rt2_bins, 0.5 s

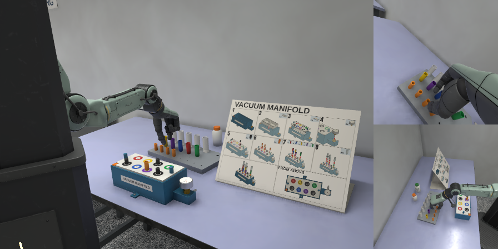R 466 -487 91, 4 -6 -100, 62 -78 7, 14, tips 19 33 149, 20 80 150, 8 52 89, -13 49 80. Base. Camera -722 -107 545, 88 -35 -31, -39 -92 -6

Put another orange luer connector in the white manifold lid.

0 127 127 101 128 126 126 225 128 128 128 128 128 128 128 128 128 128 128 128 128 128 128
